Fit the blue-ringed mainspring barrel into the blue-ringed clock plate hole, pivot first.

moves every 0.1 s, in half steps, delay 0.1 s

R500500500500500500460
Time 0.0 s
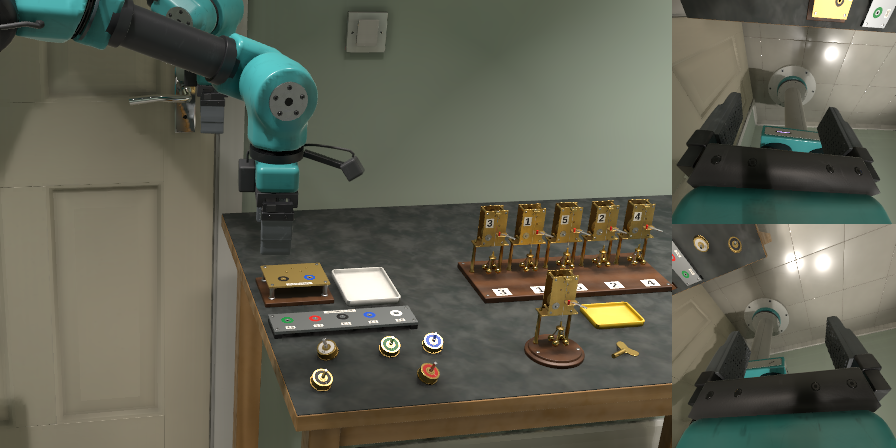C524 R489655587500600500511500401094 L456662714500600500511500401094

R504504503500502500460
R509508508500504500460
R519518518502506498464
R527528528505510497500
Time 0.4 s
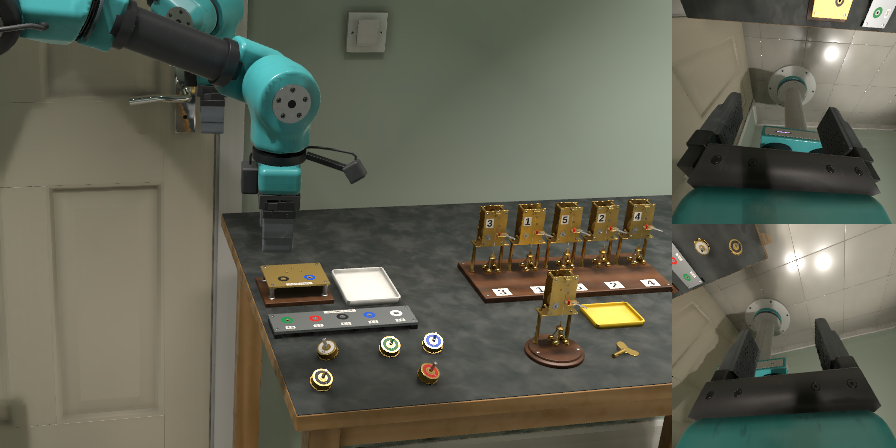C524 R491656588500600500509500400065 L456662714500600500511500401094

R538542541505516497500
R550552551507520495500
R559560559507522495500
R561562560508524493500
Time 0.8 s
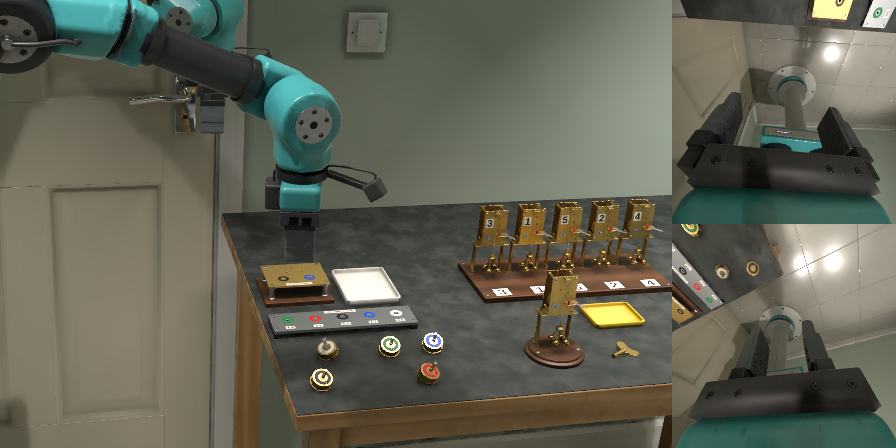C524 R502667599504600505495505400043 L456662714500600500511500401094

R563564562508526493500
R563564560508526493500
R563564562509524494500
R563564562509524494500
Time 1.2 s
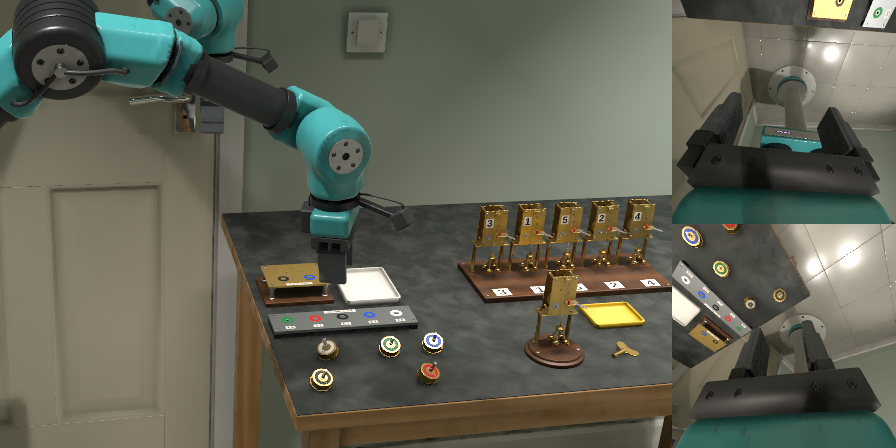C524 R516681612509599509476511403043 L456662714500600500511500401094

R563564562508524493500
R565564563508526493500
R563564562508526493500
R563564560508524493500
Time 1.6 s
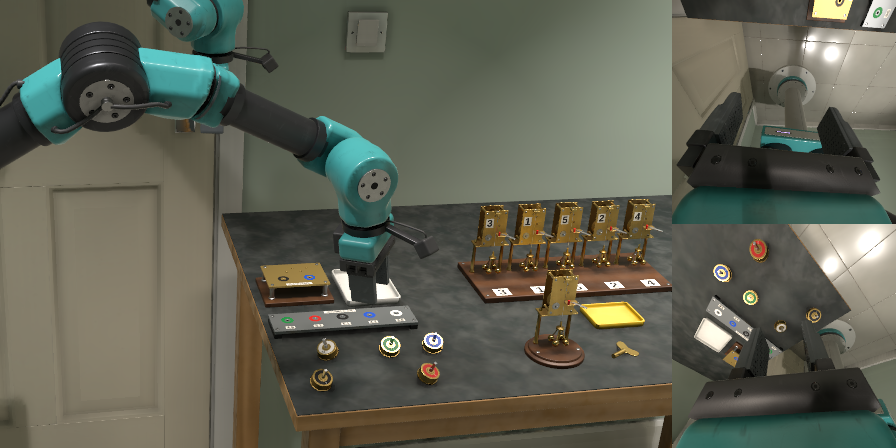C524 R528693624514598512461517409043 L456662714500600500511500401094

R563562560508524493500
R565564563509526494500
R565564563508524493500
R561562558508524493500
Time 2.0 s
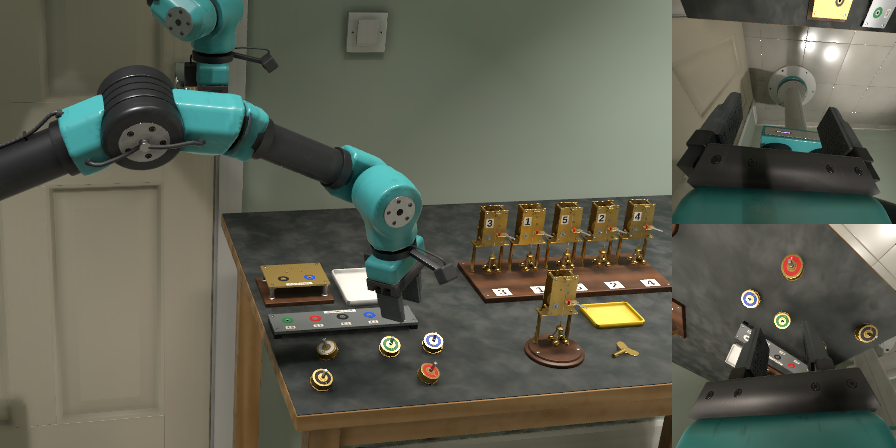C524 R543709639521597515445524420043 L456662714500600500511500401094

R553552550508520493500
R544544542506518493500
R533530529503512495500
R521520519503508496500
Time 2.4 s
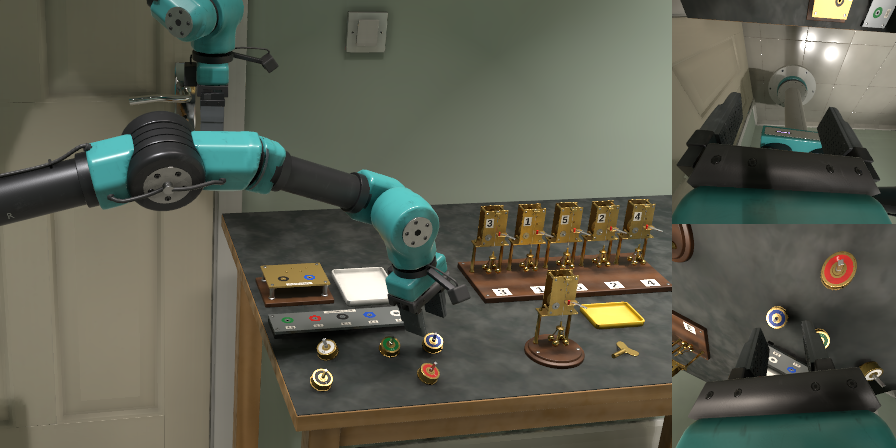C524 R552718647526595516436529429043 L456662714500600500511500401094

R511510508
hold
R502500500
hold
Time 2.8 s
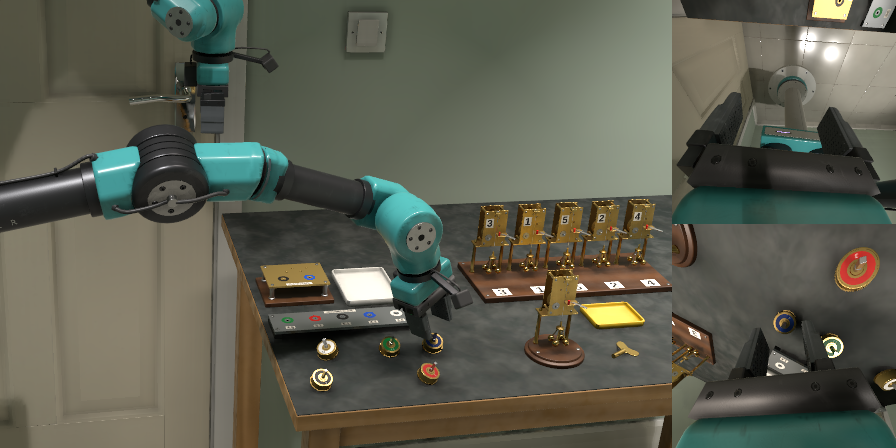C524 R554720649528595516435531431043 L456662714500600500511500401094

hold
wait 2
R502504500500498500500
R502512500500496500500
R505522503500496500500
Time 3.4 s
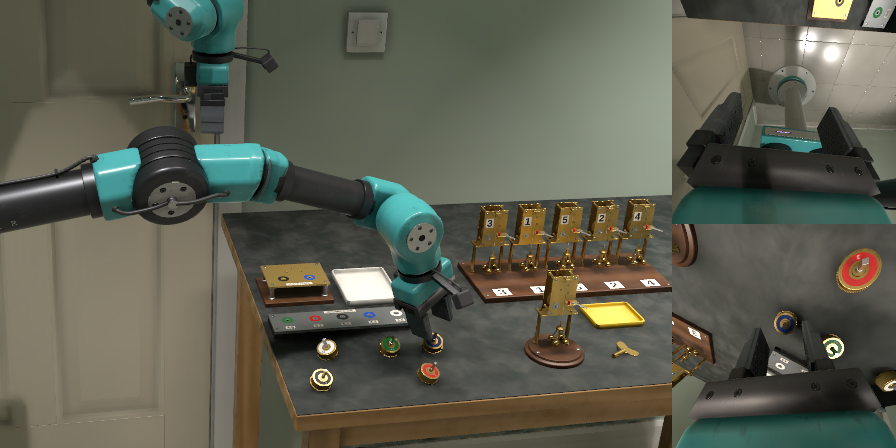C524 R554720649528595516436531430043 L456662714500600500511500401094

R507528506500496500500
R507534508
R509532506500498500500
R507524506
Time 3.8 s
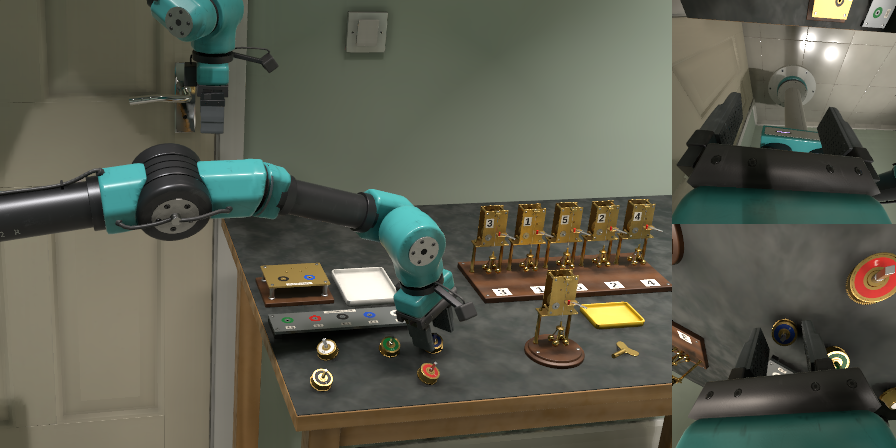C524 R556726650527595517437531428043 L456662714500600500511500401094

R504516503
hold
hold
R500500500500500500460
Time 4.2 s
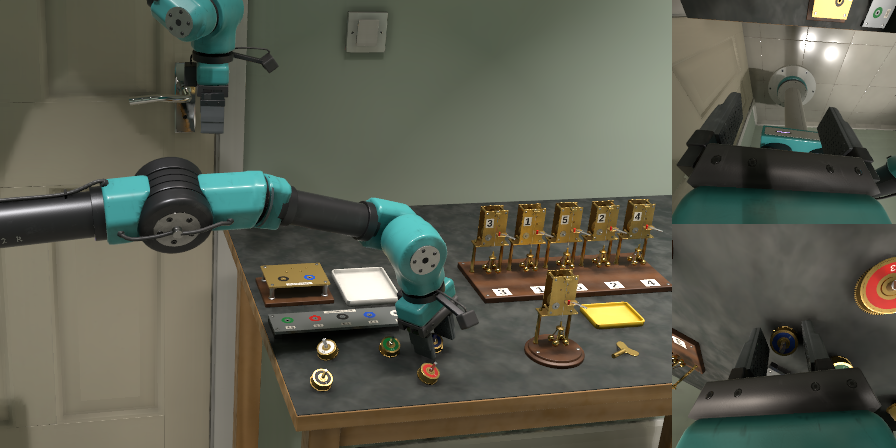C524 R556729651527595517437531428043 L456662714500600500511500401094

R500500500500500500460
R500500500500500500460
R500500500500500500467
hold
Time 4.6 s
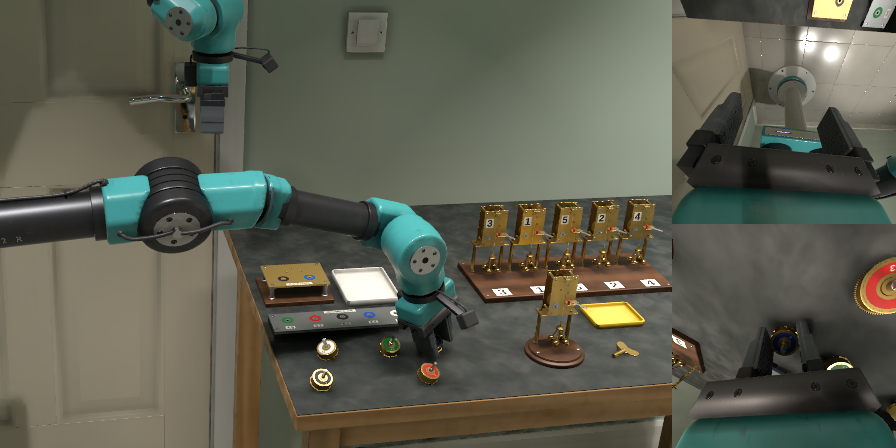C524 R556729651527595517437531428031 L456662714500600500511500401094

R500496500
R498490500498500500500
R494476499494500499500
R490466500488500498500
R487460503480500498500
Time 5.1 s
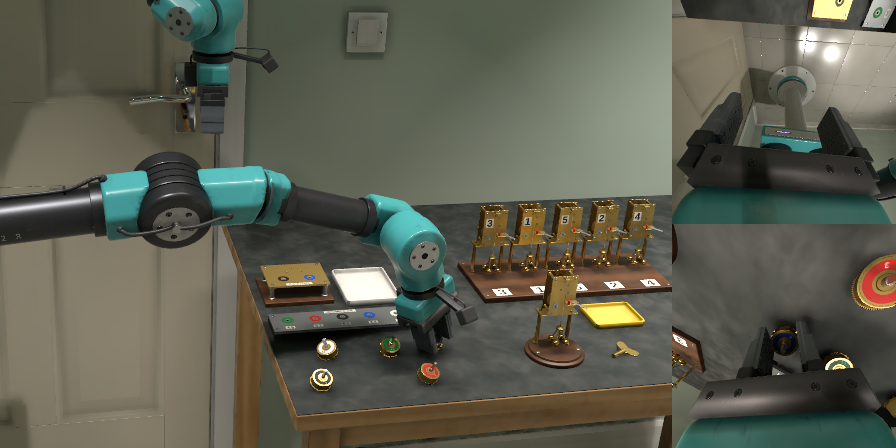C524 R556727651527595515438529428031 L456662714500600500511500401094

R484462509472498496500
R483466515468500497500
R484472517466500497500
R486480519468500495500
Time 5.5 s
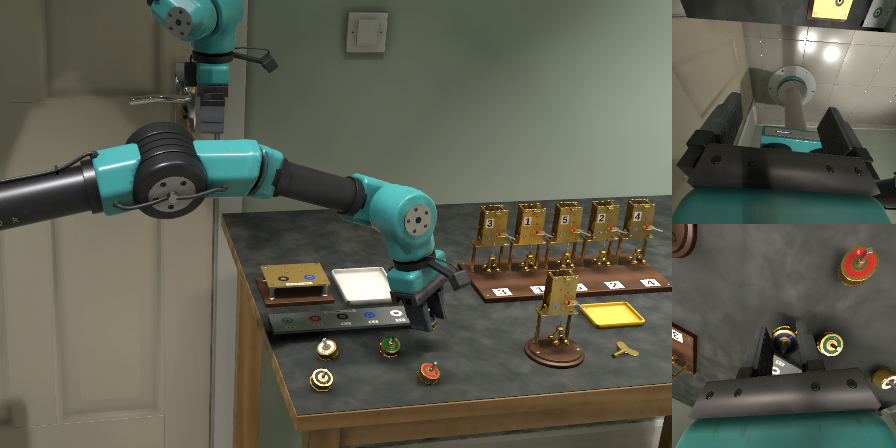C524 R553719652529596497438517423031 L456662714500600500511500401094

R488482516471500494500
R492488511478500497500
R494494507488500499500
R497496504494500499500
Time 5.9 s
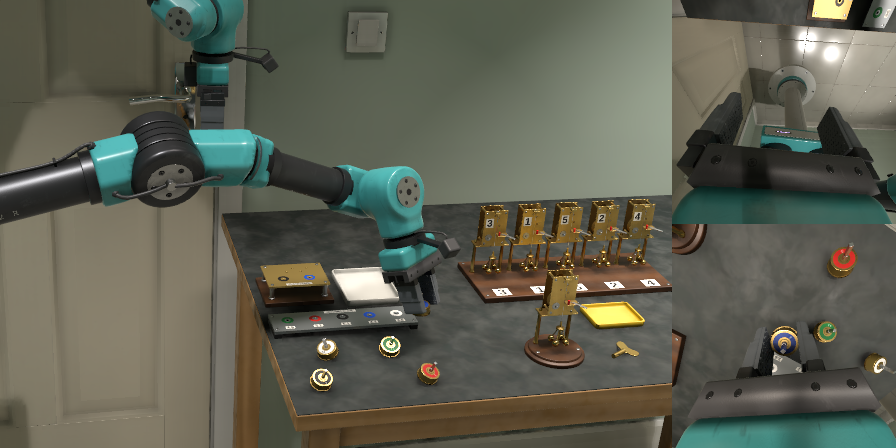C524 R550715656532592476438501421031 L456662714500600500511500401094

hold
hold
R490490508 L499498506
R480480516 L496494511
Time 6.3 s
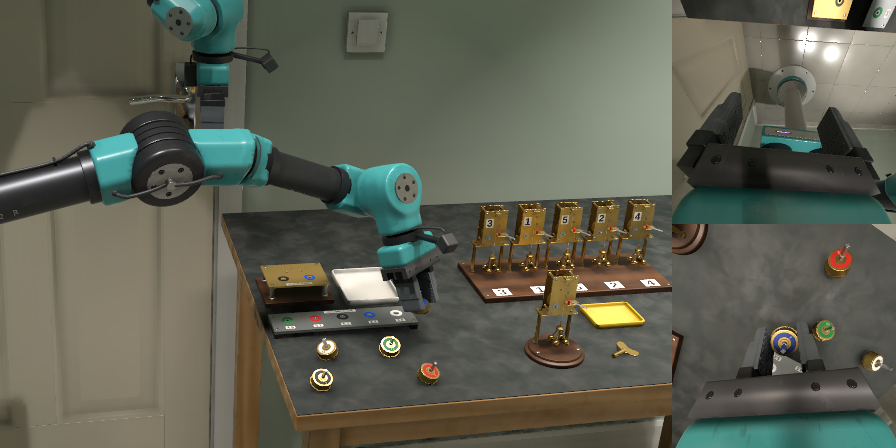C524 R550715656532591475439500421031 L456662714500600500511500401094

R462478533 L492486521
R446488544 L490482530
R428494559502500502500 L485476544
R419498567 L481472551
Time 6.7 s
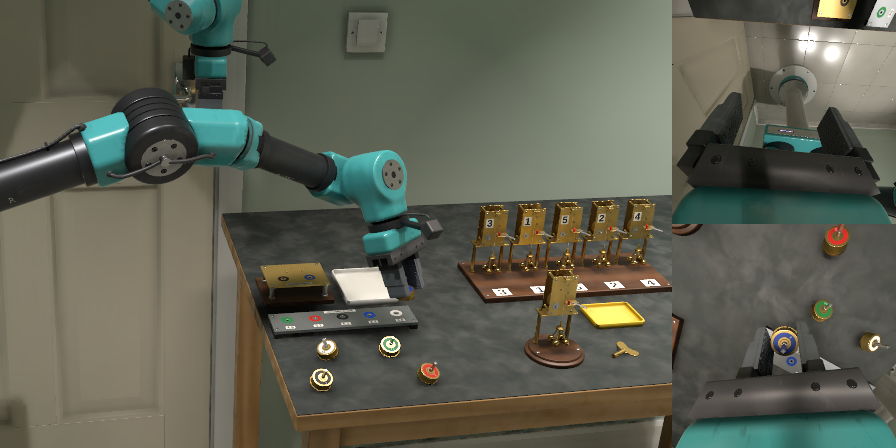C524 R540711664533591475439500421031 L454659720500600500511500401094

R414498570 L481468553
R414500570 L481470551
R414504570 L482474545
R416508570 L486478536
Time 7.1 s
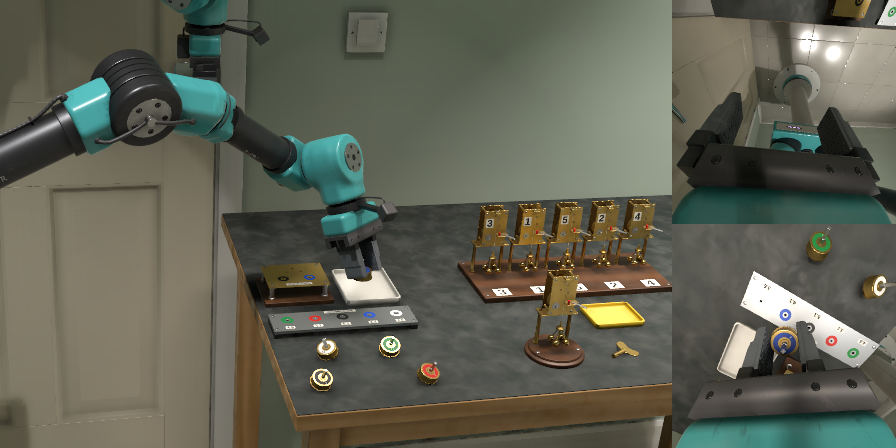C524 R522711679532591475439500421031 L450652731500600500511500401094

R424514562 L490486527
R436520552 L495492515
R456518536 L499496506
R473512523
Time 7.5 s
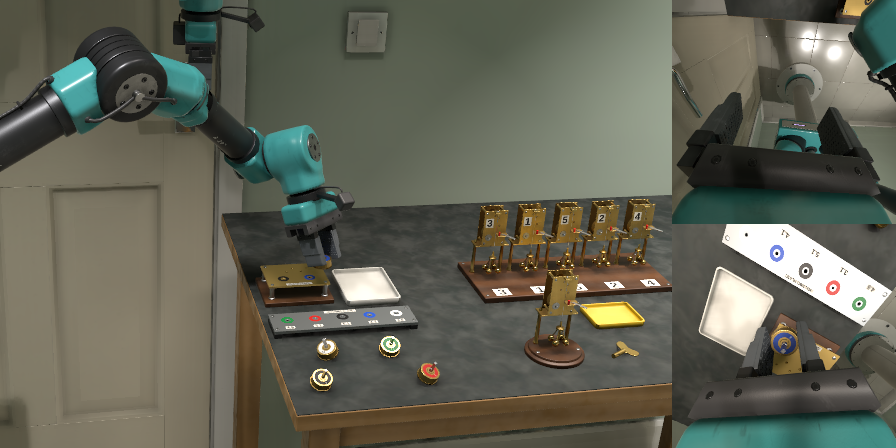C524 R507714692532592475439500421031 L449650736500600500511500401094

R488504510
R497502504
hold
R500500500
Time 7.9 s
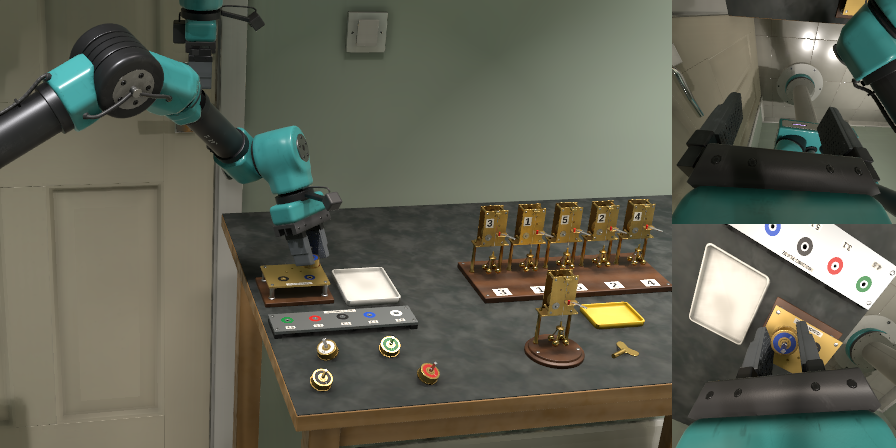C524 R505715694532592476439500421031 L449649736500600500511500401094

hold
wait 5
R500504500
R500508500
R500514500500500502500
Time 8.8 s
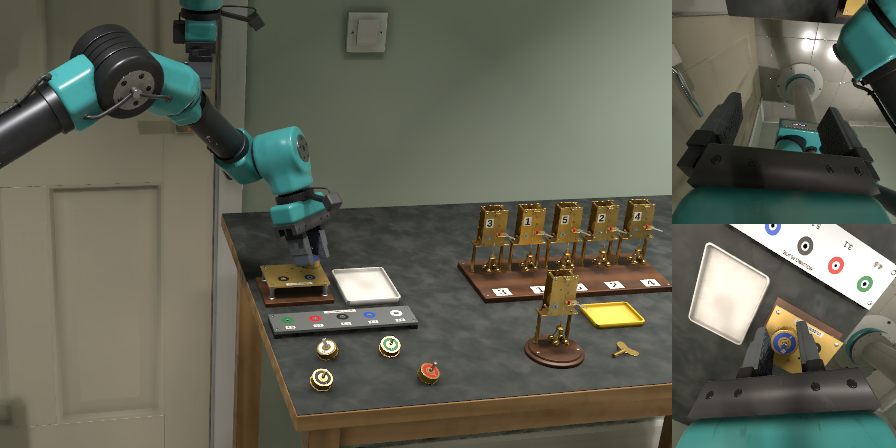C524 R504716694532592476439500421031 L449649736500600500511500401094

R500516500
R500514500
R500510500
R500506500
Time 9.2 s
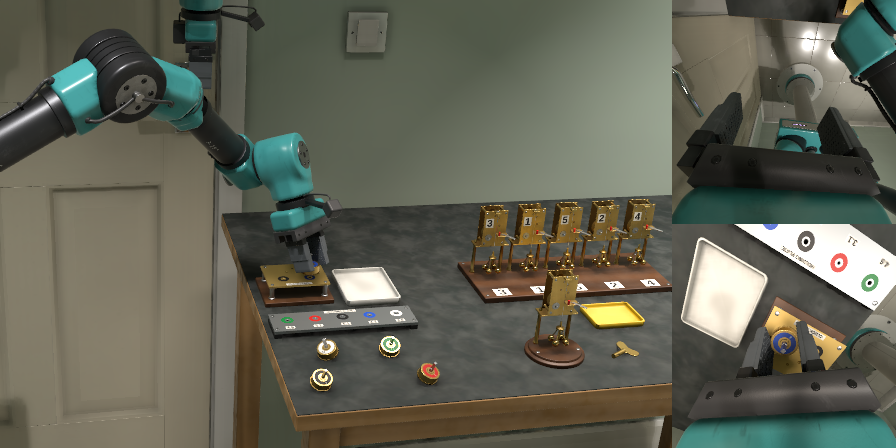C524 R505719694531592475439500421031 L449649736500600500511500401094

hold
R500500500
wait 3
R500502500
R500504500
R500506500
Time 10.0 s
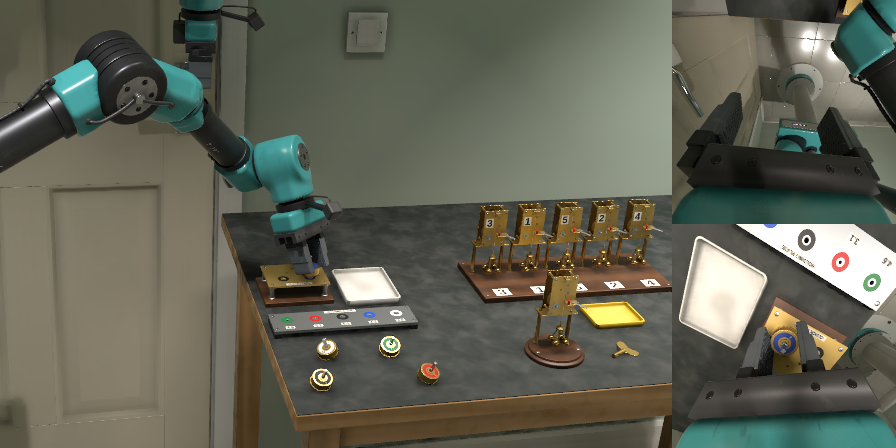C524 R505720694531592475439500421031 L449649736500600500511500401094

R500506500
R500508500
R500506500
hold
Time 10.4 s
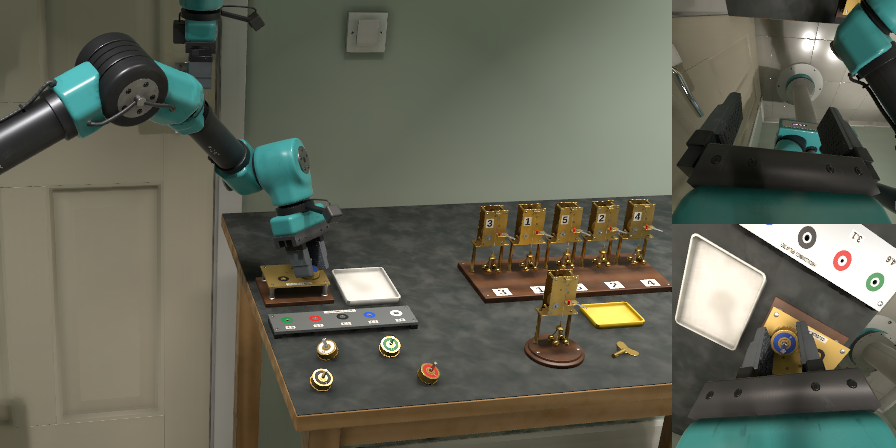C524 R505721694531592475439500421031 L449649736500600500511500401094

R500504500
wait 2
R500504500502500500515
hold
R500502500500500500500
hold
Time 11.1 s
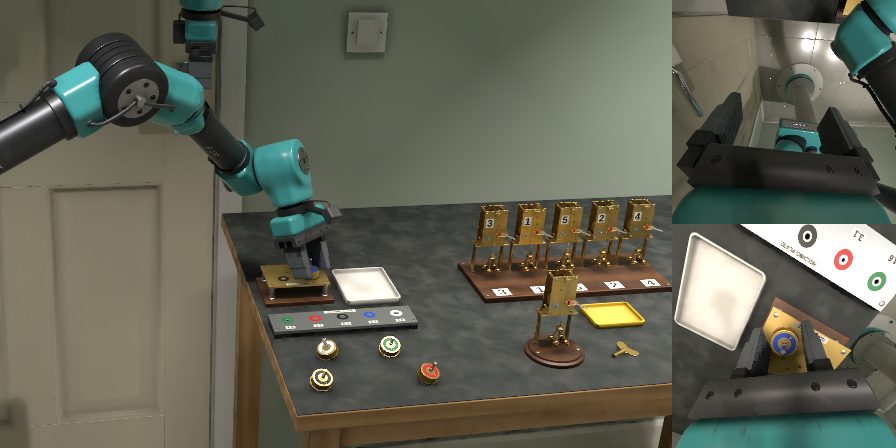C524 R505722694531592476439500421046 L449649736500600500511500401094

R500494500500500500540
R500484500500500500540
R500466500500500500539
R500448500
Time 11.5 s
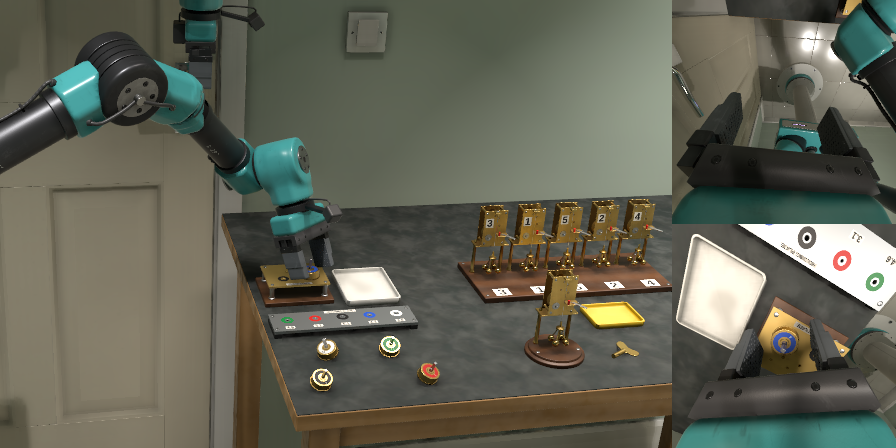C524 R504719694531592476439500421068 L449649736500600500511500401094

R495430497
R488420491
R480424488
R476438487
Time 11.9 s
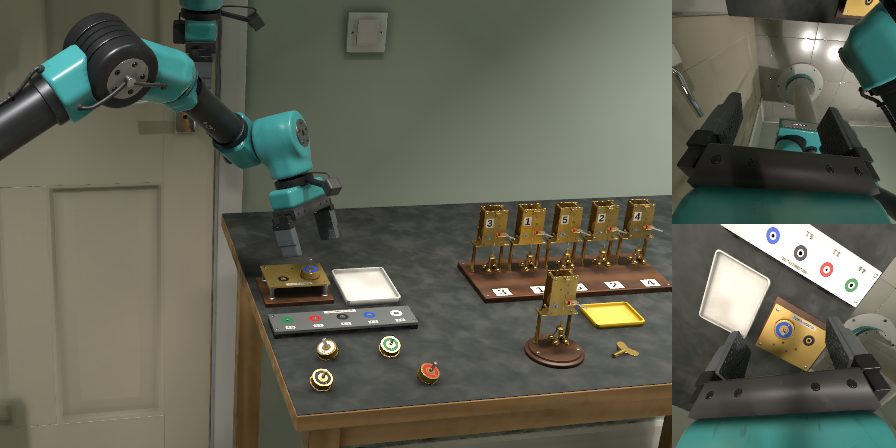C524 R503704693531592476439500421094 L449649736500600500511500401094

R478454487
R484472488
R491488494
R496496499
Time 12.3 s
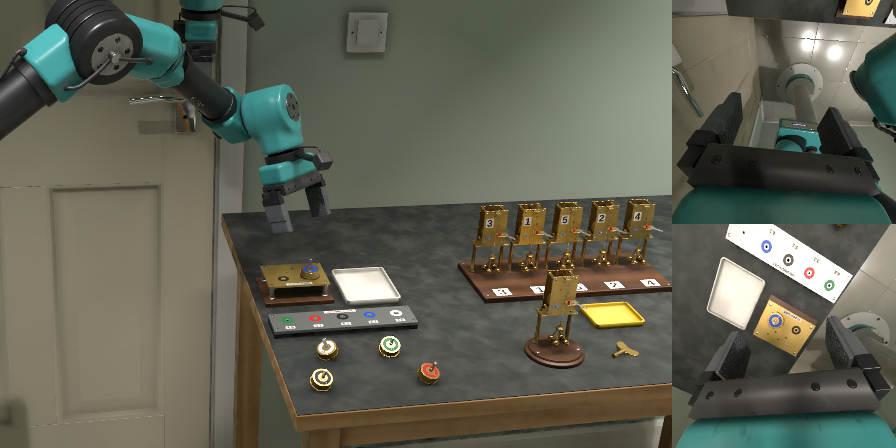C524 R498695690531592476439500421094 L449649736500600500511500401094

hold
R500500500
hold
hold
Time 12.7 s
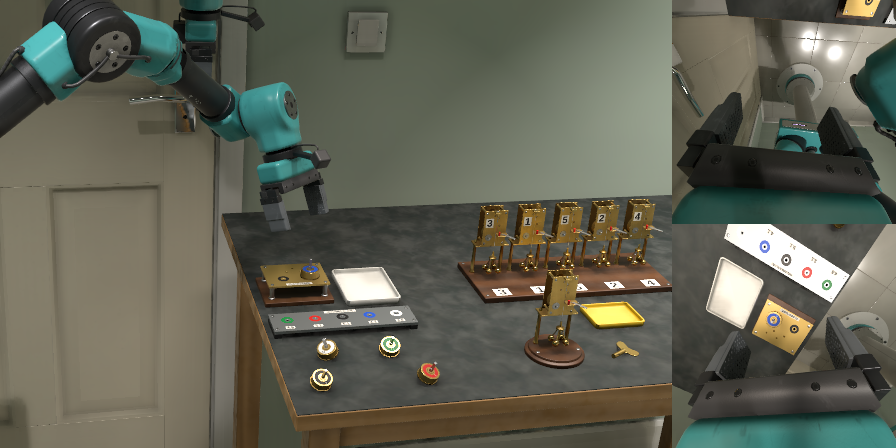C524 R498695690531592476439500421094 L449649736500600500511500401094

hold
hold
hold
hold
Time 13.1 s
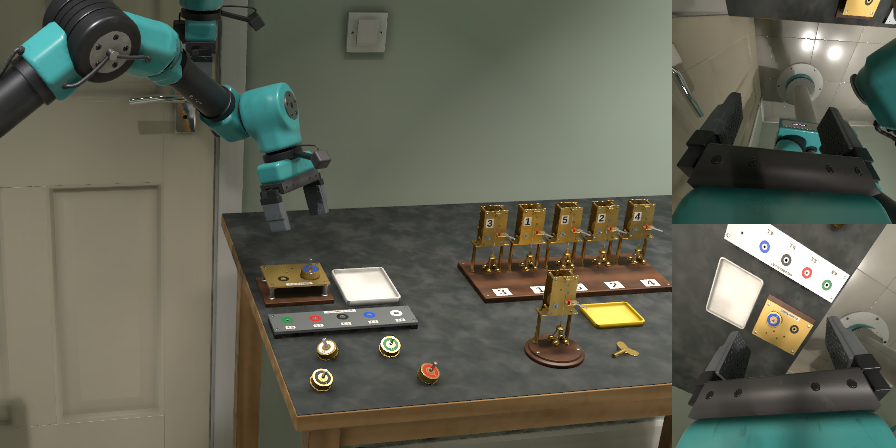C524 R498695690531592476439500421094 L449649736500600500511500401094

hold
hold
hold
hold
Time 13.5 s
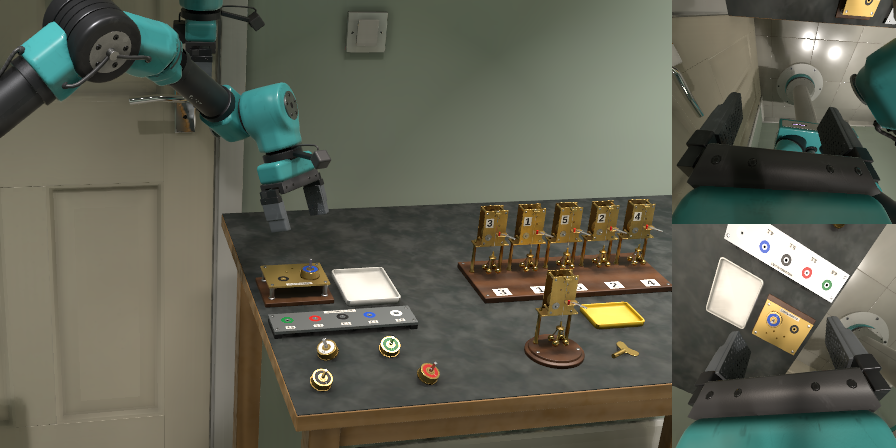C524 R498695690531592476439500421094 L449649736500600500511500401094

done
